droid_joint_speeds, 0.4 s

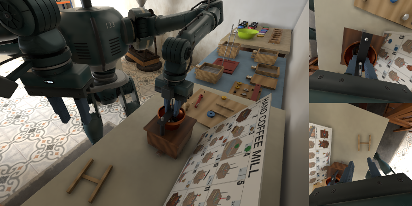R joints 108 27 -89 83 -75 102 87, 496 -118 273, 0 -1 -100, -50 -86 1, 40. L joints 110 38 -109 101 104 -81 -1, 460 158 160, 0 0 -100, 87 49 0, 23. Torso joints 356. Base. Camera 804 -62 512, -72 32 -62, 42 91 -2

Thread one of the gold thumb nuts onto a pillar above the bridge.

[0.00, 0.00, 0.00, 0.00, 0.00, 0.00, 0.00, 0.64, 0.00, 0.00, 0.00, 0.00, 0.00, 0.00, 0.00, 0.65, 0.000, 0.000, 0.000, 0.000]
